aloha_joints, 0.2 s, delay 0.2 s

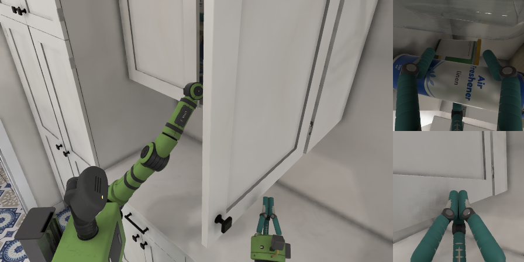R joints 103 35 -73 55 15 52 -106, 600 -107 506, 14 84 52, 84 -38 39, 2. L joints 138 -8 82 41 95 61 96, 629 399 578, 92 32 -21, 1 53 85, 78. Torso joints 640. Camera 393 -653 1089, 3 84 -55, 100 -3 0
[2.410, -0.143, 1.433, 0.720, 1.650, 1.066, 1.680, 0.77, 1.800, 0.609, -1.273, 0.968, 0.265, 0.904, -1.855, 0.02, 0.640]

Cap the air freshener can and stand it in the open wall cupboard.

[2.409, -0.145, 1.433, 0.722, 1.646, 1.073, 1.680, 0.95, 1.801, 0.607, -1.273, 0.962, 0.263, 0.908, -1.853, 0.00, 0.640]
